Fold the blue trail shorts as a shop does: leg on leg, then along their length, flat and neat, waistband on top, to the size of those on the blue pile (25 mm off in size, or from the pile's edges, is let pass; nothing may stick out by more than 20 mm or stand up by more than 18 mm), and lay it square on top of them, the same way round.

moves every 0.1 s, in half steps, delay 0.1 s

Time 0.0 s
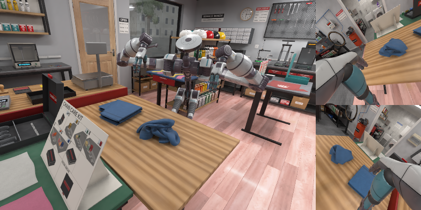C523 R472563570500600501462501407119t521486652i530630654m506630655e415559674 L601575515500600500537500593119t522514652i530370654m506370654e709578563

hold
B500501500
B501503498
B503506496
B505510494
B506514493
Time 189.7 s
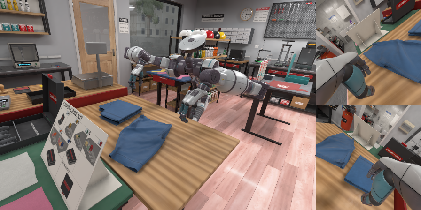C523 R463595566500600500443500418060t521518653i530598655m506598655e430546695 L550602449500600500576500565042t522474653i530411655m506411654e673575508

hold
R500500500
R504502497499502496500
R511504492498502490500
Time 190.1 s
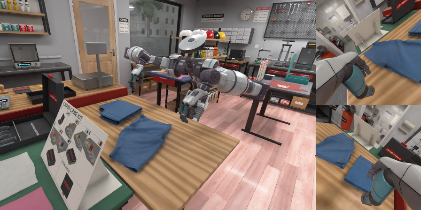C523 R464595566500600500443500418060t521518653i530598655m506598655e431546694 L550603449500600500576500565042t522474653i530411655m506411654e673575508

R518506486499502486500
R523506483498504480500e501498485
R530508477497508476500e499496486
R535508472496510470500e499498484
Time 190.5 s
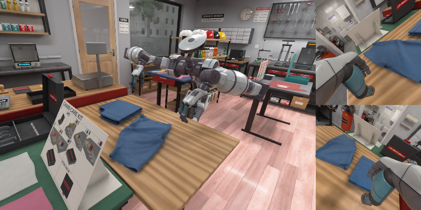C523 R468596564510599499441505419060t521518653i530598655m506598655e430546693 L550603449500600500576500565042t522474653i530411655m506411654e673575508

R541506469497510464500e498504480
R546504464498512460500e497506476
R549500459497516456500e498504472
R554496454498520451500e498506470
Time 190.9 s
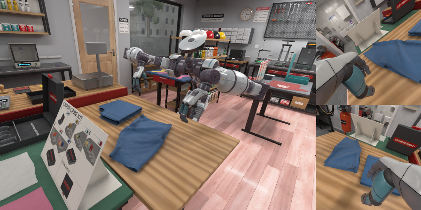C523 R477597557535594495438519424060t521518653i530598655m506598655e430546688 L550602449500600500576500565042t522474653i530411655m506411654e673575508

R555488450497522445500e498510470
R556484446500526441500e499508465
R553476440501528436500e500510461
R550472435503530434500e501512457
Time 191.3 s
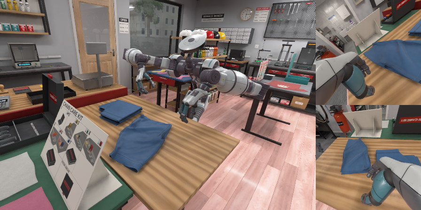C523 R491594546566573486438543434060t521518653i530598655m506598655e430547680 L550602449500600500576500565042t522474653i530411655m506411654e673575508

R544464428506534429500e500516459
R537458421509538425500e501514457
R525454415511542422500e503516454
R514454411514544420500e504518452
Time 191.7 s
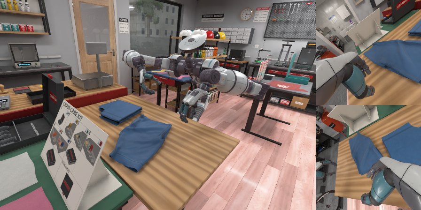C523 R502585529589533469455574451060t521518653i530598655m506598655e430550670 L550602449500600500576500565042t522474653i530411655m506411654e673575508

R501454406517544415500e504518452
R486450403519546412500e506520452 Le500496500
R475450399520548410500e508520449
R465446397520548408500e510522447
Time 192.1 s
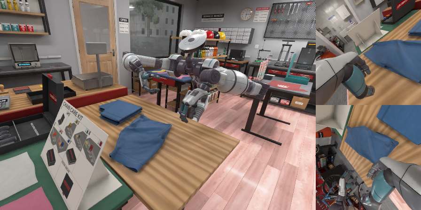C523 R502572508579485441496596471060t521518653i530598655m506598655e431554660 L550602449500600500576500565042t522474653i530411655m506411654e673574508

R450446396520550406500e512514449
R437460401523550403500
R430474406525550401500
R423498414525548401500
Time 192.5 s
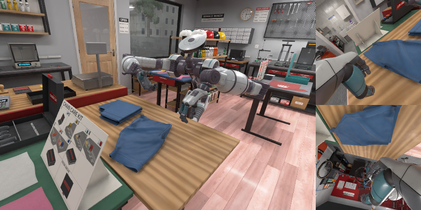C523 R490560484531457415551583477060t521518653i530598655m506598655e434557648 L550602449500600500576500565042t522474653i530411655m506411654e673574508

R420512418525548401500
R420530429525548403500
R426538440525548403500
R441530453522548408500e521506453
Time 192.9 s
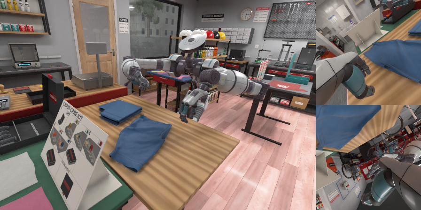C523 R471563466471474408586535464060t521518653i530598655m506598655e438561637 L550603449500600500576500565042t522474653i530411655m506411654e673574508

R458508466516546417500e522494457
R473498479514546428500e522488459
R483494487513544432500e523478463
R491510496515542434500
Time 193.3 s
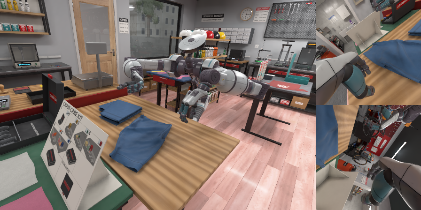C523 R459568459438516423576489436060t521518653i530598655m506598655e442560627 L550602449500600500576500565042t522474653i530411655m506411654e673574508

R492516502515542436500
R495534505517542435500e522492467
R500544508517540435500e520496469
R503550514518540437500e517506474
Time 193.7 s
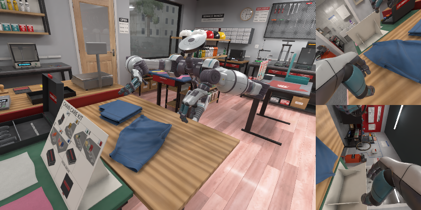C523 R457575460436556448541468415060t521518653i530598655m506598655e447558620 L550602449500600500576500565042t522474653i530411655m506411654e673574508

R506558517519538441500e516510476
R506560517517534445500e514516477
R508558519518530449500e512516479
R512554518517526456500
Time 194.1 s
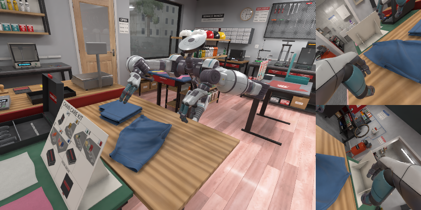C523 R459588464457586473501470405060t521518653i530598655m506598655e450560615 L550602449500600500576500565042t522474653i530411655m506411654e673575508

R514544518516524460500
R518540517515522464500
R517532515514520471500
R517526513513516475500e508504490
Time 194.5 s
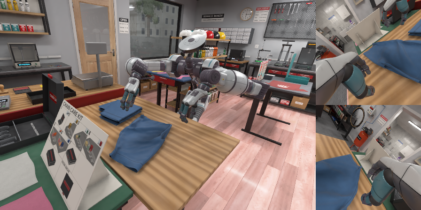C523 R464599469482598490476486404060t521518653i530598655m506598655e452564612 L550603449500600500576500565042t522474653i530411655m506411654e673575508

R515520511510512480500
R510514508507510486500
R505510505506506491500
R505506503503502493500
